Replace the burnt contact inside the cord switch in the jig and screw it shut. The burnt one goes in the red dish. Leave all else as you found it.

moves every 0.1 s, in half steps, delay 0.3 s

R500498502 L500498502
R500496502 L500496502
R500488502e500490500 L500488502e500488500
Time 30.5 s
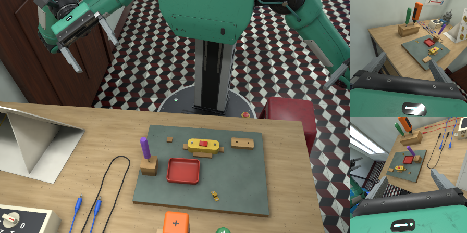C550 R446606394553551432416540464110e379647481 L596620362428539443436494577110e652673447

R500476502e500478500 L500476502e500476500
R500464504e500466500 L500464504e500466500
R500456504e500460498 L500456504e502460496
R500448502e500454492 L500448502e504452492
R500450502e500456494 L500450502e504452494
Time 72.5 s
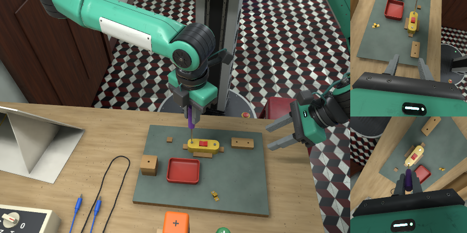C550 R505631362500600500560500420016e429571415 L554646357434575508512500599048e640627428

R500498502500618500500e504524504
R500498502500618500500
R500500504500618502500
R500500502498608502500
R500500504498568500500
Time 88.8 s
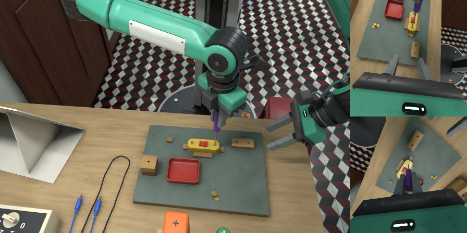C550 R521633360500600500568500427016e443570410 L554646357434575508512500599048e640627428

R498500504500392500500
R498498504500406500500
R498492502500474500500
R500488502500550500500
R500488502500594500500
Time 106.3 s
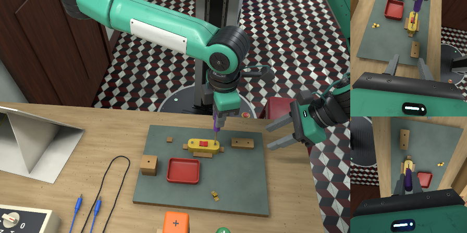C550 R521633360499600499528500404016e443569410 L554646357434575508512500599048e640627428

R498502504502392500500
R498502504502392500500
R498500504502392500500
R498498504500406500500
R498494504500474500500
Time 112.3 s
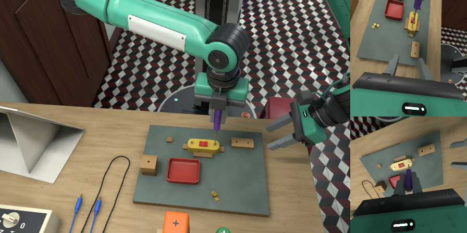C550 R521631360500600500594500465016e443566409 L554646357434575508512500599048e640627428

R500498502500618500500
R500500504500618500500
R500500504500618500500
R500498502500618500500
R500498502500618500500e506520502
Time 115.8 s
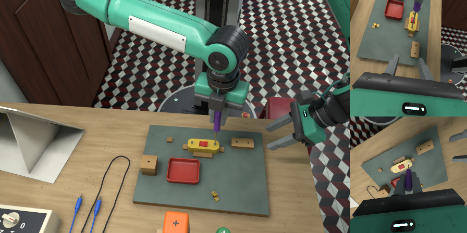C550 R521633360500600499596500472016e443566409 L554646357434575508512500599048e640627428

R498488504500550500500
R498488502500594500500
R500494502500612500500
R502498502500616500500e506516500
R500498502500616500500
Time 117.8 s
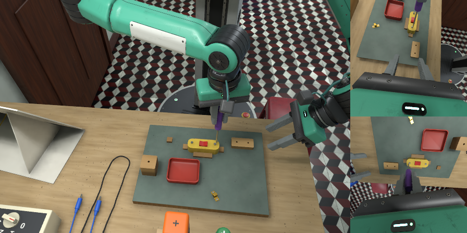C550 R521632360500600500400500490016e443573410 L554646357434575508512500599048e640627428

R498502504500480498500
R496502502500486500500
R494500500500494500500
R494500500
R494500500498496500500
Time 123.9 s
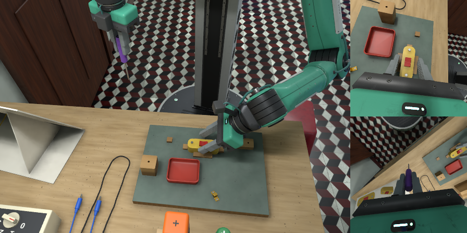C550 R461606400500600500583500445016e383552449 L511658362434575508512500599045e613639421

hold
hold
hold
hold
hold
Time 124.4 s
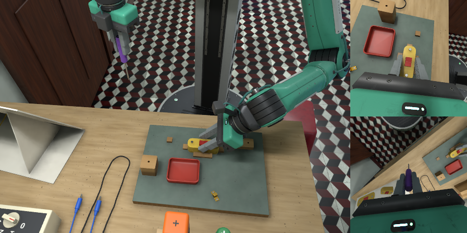C550 R461606400500600500583500445016e383552449 L511658362434575507511500599031e613639422

L502476502e492498492
L504456496e492494484
L518458472
L534474446
L547490426
L549506424
L536522446500500500500
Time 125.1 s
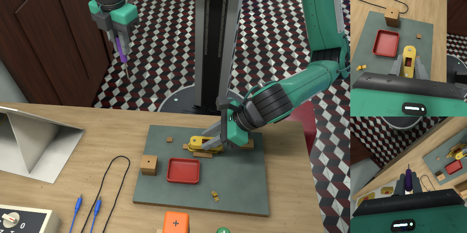C550 R461606400500600500583500445016e383552449 L514651358434575507511501599031e613637419

L518530472e490500496
L506522490
R500498504
hold
hold
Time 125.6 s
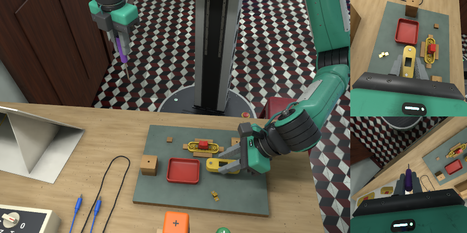C550 R461606400500600500583500445016e383551449 L523655344434575508512500599031e614633413

L500512502
L500522500
L500518500
L500508502500500500515
hold
hold
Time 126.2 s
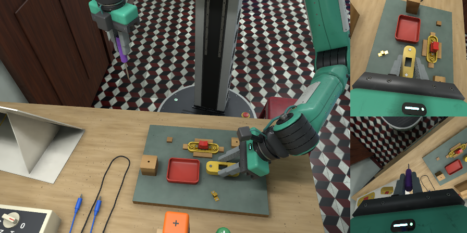C550 R461606400500600500583500445016e383551449 L523659343434575508512500599031e613634414

hold
hold
hold
hold
L500478500
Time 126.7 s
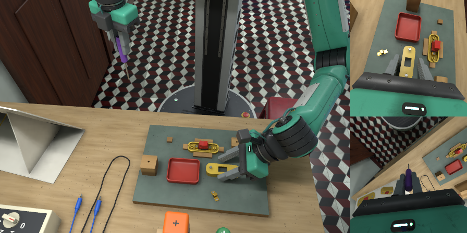C550 R461606400500600500583500445016e383551449 L523660343434575508512500599046e613634414

L498460504500500500494
L488454522
L476458546500500500492
L461470568e490516518
L453484578500500500496e486522526
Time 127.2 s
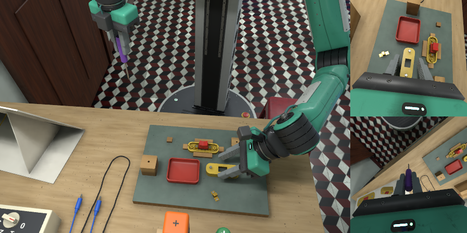C550 R461606400500600500583500445016e383551449 L522656343434575508511500599040e614633413

L459492568e486518522
L472494548
L486496524
L496498508
hold
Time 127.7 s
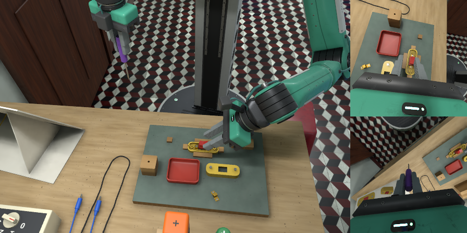C550 R461606400500600500583500445016e383551449 L514650358434575507511500599028e613637418

hold
L502510502500500500497
L500522502
L500526502
L502524502
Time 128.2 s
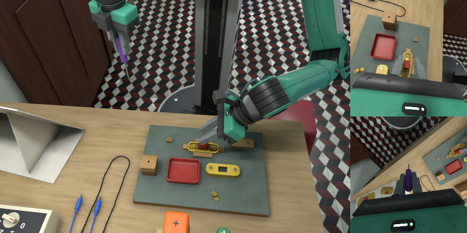C550 R461606400500600500583500445016e383551449 L511649362434575508511500599028e612637419

L502518502
L500512502
L500508502
L502504502500500500475
hold
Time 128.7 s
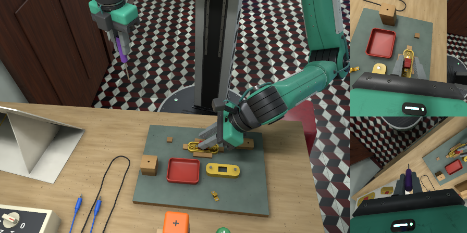C550 R461606400500600500583500445016e383551449 L511656362434575508511500599025e612638421

hold
L500498502
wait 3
L500482502
L498466508
L490470532e494504504
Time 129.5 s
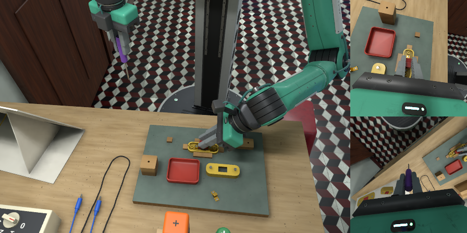C550 R461606400500600500583500445016e383551449 L511657362434575508511500599014e612639421

L479484558500502500500e492514520
L475498568e494516528
L475510564e494516530
L484524544
L494528520
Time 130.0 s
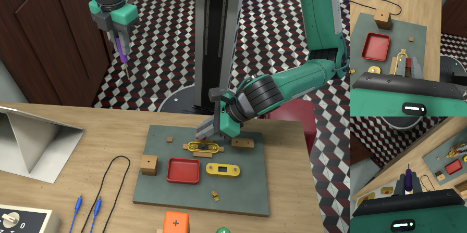C550 R461606400500600500583500445016e383552449 L509652367434575508511500599014e612639422

L500520508
hold
hold
hold
L500506500
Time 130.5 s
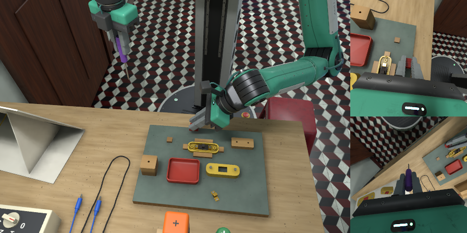C550 R461606400500600500583500445016e383551449 L505657378434575508512500599014e612642429

L498514500
L500514502
L502508502500500500512
hold
L500500502
hold
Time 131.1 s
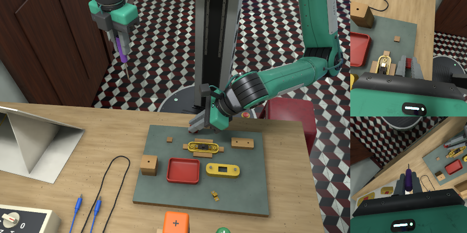C550 R461606400500600500583500445016e383551449 L504659378434575508512500599014e612643429

hold
hold
L502472500
L504450494498500500497
L516454462e494486466
L529470432500500500500e496482460
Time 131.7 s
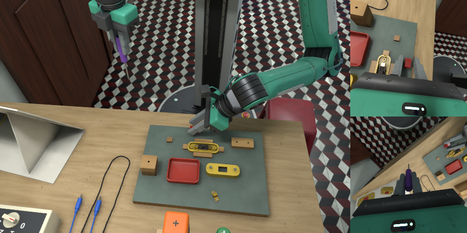C550 R461606400500600500583500445016e383551449 L504660378434575508512500599026e612643429

L531484428
L525494442500498500500
L514496470
L506498492500500500497
L500498502
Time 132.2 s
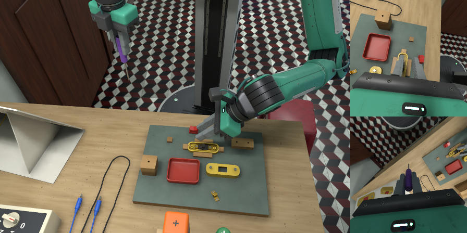C550 R461606400500600500583500445016e383551449 L510651365434575508512500599023e612639421

hold
L500498502
hold
hold
hold
hold
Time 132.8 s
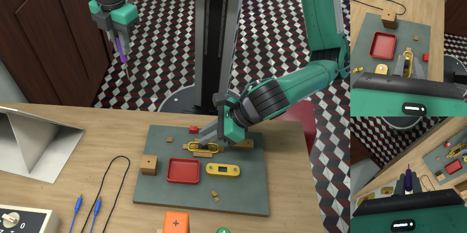C550 R461606400500600500583500445016e383551449 L511651362434575508512500599020e612637419

L502500502
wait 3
L500510504
L500520504
L500524504
L500524502
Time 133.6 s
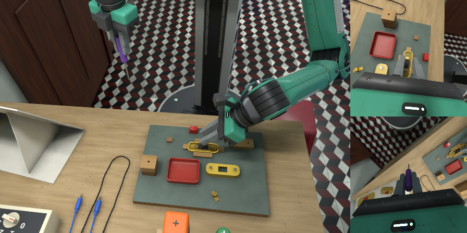C550 R461606400500600500583500445016e383551449 L511651362434575508512500599020e612637419

L500520502
L500512502
L500506502
L500502500498500500480
L502500500
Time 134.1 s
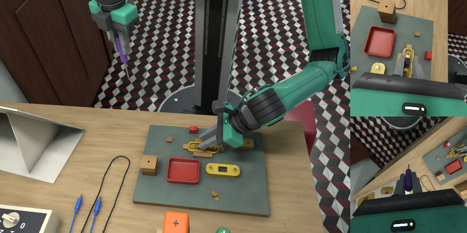C550 R461606400500600500583500445016e383551449 L511658363434575508512500599020e613638421

hold
hold
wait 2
L500478502e492500492
L496458496500496500500e486498486
L478462472500478500500
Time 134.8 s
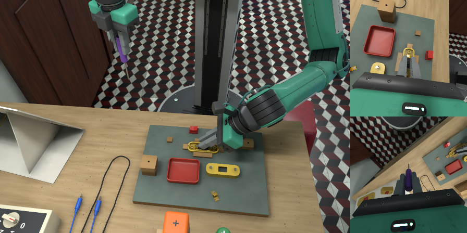C550 R461606400500600500583500445016e383551449 L511659362434575507512501599009e613639421

L458480448500458500500
L447492430500444500500
L445498423498440500500e420516499
L459506444498454500500
L476510468498472500500
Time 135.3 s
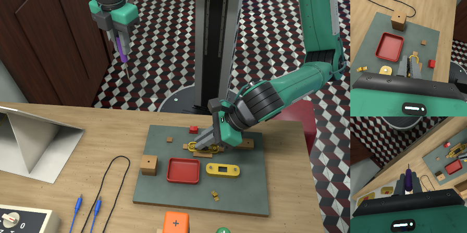C550 R461606400500600500583500445016e383551449 L507652356434575497495500600009e607639419

L492508486498486500500
hold
hold
hold
L500518502
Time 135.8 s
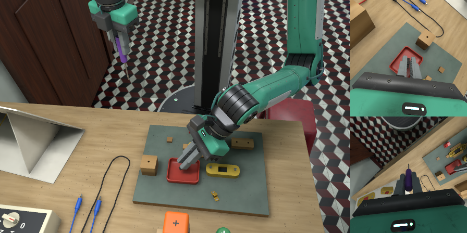C550 R461606400500600500583500445016e383551449 L497654343439575474461500592009e594642419

L500532502
L500526502
L502510500500502500510
hold
hold
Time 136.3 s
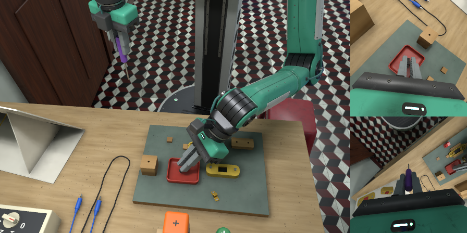C550 R461606400500600500583500445016e383551449 L497658343439575474461500592009e594643421

L500498502
hold
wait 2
L502476500
L502456498500496500500
L510460490500480500500e486504502
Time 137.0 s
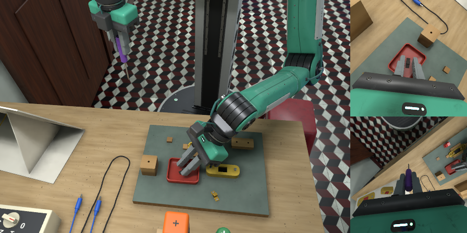C550 R461606400500600500583500445016e383551449 L497659343439575474462500592019e594643421

L516476484500460500500e476514522
L522488478498444500500e468518534
L526492472498436500503e488506512
L524494474498442500500e559462439
L520494476496452500500e609406369
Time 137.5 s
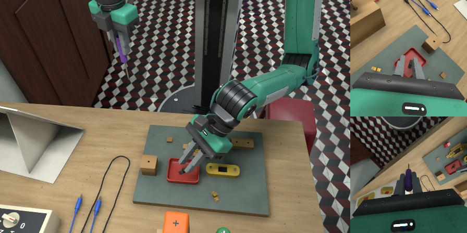C550 R461606400500600500583500445016e383552449 L499652340445575462443500582019e592643422

L524498478498456500500e603368349
L530500480500452502500e563354359
L532500480500448500500e521368384
L534498478500444500500e485404418
L534496478500438500500e460442448
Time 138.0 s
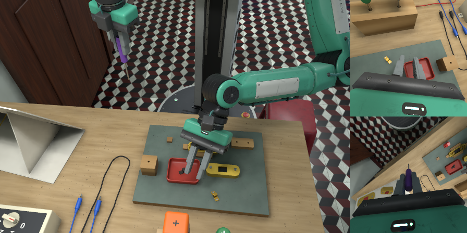C550 R461606400500600500583500445016e383551449 L504651334467574441413501550022e607628402

L534496478500432500503e446472468
L534498482500432500500e440480473
L530500486500438500500e444472473
L522502490500454500500e456470478
L514506494500470500500e470478484
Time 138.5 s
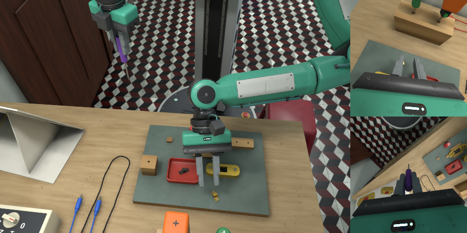C550 R461606400500600500583500445016e383551449 L514652327508573433401500489025e603605382

L508506500500486500500e482490492
hold
hold
L500498502
L500500502500500500497
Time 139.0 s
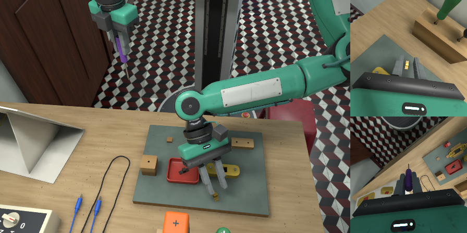C550 R461606400500600500583500445016e383552449 L519653324528573438409500459025e594599377

L500510502e494498498
L498522504e492496498
L500524502e492496498
L500522502e494494496
L500516502e494494496
L500510502e494492496
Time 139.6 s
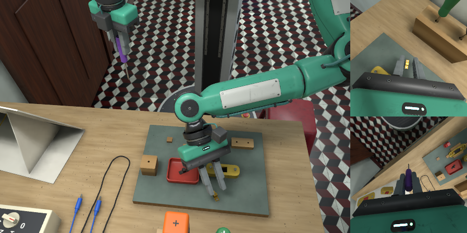C550 R461606400500600500583500445016e383551449 L519656325528573438409500459022e593599377

L500506502e494488494
L502504502500502500478e496488494
Le498492496
hold
hold
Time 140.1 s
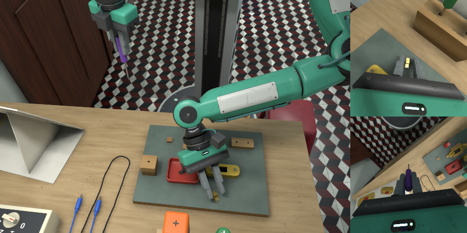C550 R461606400500600500583500445016e383552449 L518660325528573438409500459022e592597375

hold
hold
L500476502e498480492
L500456504500502502500e502456482
L496458512500520500500
L494476520500542500500
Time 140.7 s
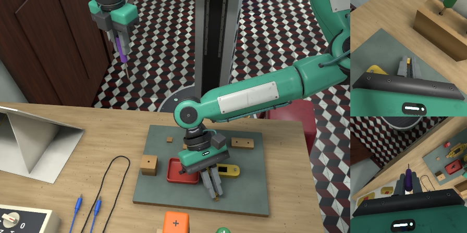C550 R461606400500600500583500445016e383552449 L519660325528573438408500460009e592596375

L492488528500558500500
L490494534500566500500
L488498538500570500500e568472507
L488500540500572502500e568468509
L488500542500572502500e570480517
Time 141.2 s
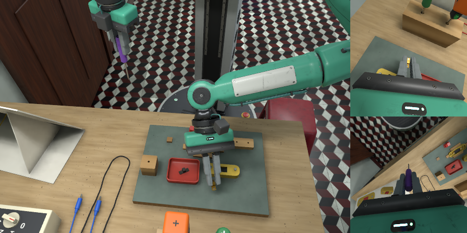C550 R461606400500600500583500445016e383551449 L517653329509573433401500487009e601587373

L490500544500572500500
L490498544500572500500
L490498546502572500500e542456506
L490498548502572500500e526444498
L490498550500572500500e500426486
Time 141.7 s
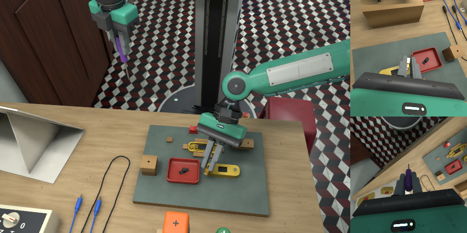C550 R461606400500600500583500445016e383551449 L513653341462573444418501557009e620580376

L492498550500572500500e468394472
L492498548502570500500
L498498534502554500500
L500498518500536500500
L498496514498528500500
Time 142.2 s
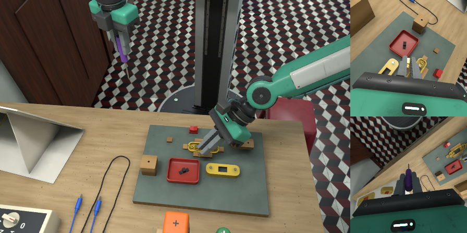C550 R461606400500600500583500445016e383551449 L511653354435573480471500596009e624562375

L500496514498526500500e448462490
L502502516500526498500e468484494
L502514518502520498500e474504494
L500520518500512500500e478512494
L500512512e486512496
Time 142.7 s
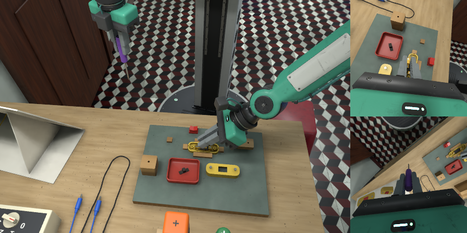C550 R461606400500600500583500445016e383551449 L511653359431573501502500600009e609542369

Le494506498
hold
hold
L500478502500496500500
L500458500500492500500e510472506
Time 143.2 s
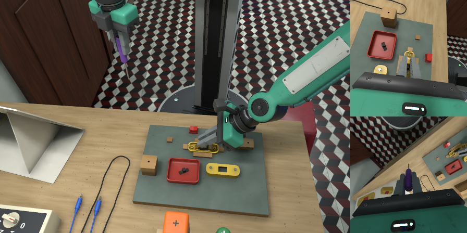C550 R461606400500600500583500445016e383551449 L511656362432573508512500599009e606543369

L500442500500484500500
L500438498500478500500
L500458500500484500500
L500486502
hold
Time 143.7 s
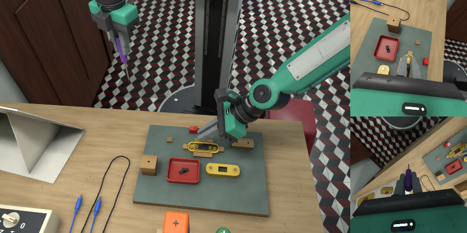C550 R461606400500600500583500445016e383551449 L511647362432573502503500600009e609538370

hold
hold
L498498504
L490498504
L480500506
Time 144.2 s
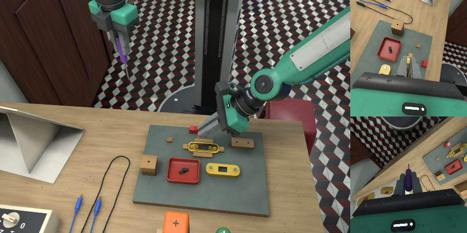C550 R461606400500600500583500445016e383551449 L511644361432573499498500600009e611535371

L470502506
L464502506
L462502508
L460500508500498500500
L462500506e472518492
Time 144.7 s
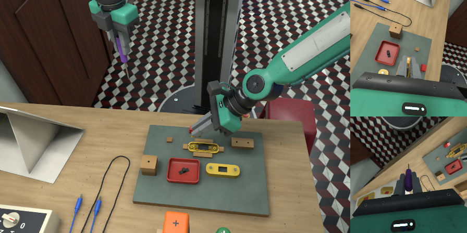C550 R461606400500600500583500445016e383551449 L506644362432573499498500600009e608536370

L466500504500498500500e484526494
L470500504500498500500e492534494
L476500504500498500500e506546496
L482500502e528568500
L488502500500498502500
